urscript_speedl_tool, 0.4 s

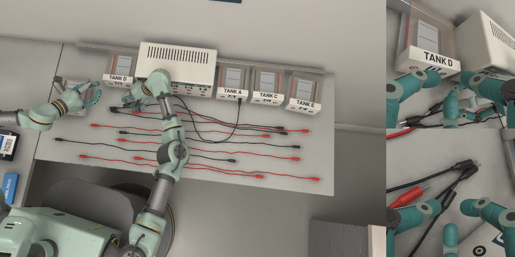R -269 1194 428, -61 79 -5, -47 -31 83, 25, tips 0 -21 147, 18 10 146, -18 10 147. L -383 1079 445, 57 47 67, 45 -87 23, 26, tips 0 21 147, 18 -11 147, -18 -11 146. Base. Camera 1242, 0 97 25, 100 0 0

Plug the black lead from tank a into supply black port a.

speedl(in_tool([-0.008, -0.006, -0.015, -0.19, 0.07, 0.15]), a=5) # right
rq_move(210) # right
set_thumb([0.000, 0.000, 0.000]) # right
set_index([0.000, 0.000, 0.000]) # right
set_middle([0.000, 0.000, 0.000]) # right
speedl(in_tool([-0.123, -0.119, 0.057, 0.24, -0.57, 0.10]), a=5) # left
rq_move(208) # left
set_thumb([0.000, 0.000, 0.000]) # left
set_index([0.000, 0.000, 0.000]) # left
set_middle([0.000, 0.000, 0.000]) # left
set_base([0.000, 0.000, 0.000])
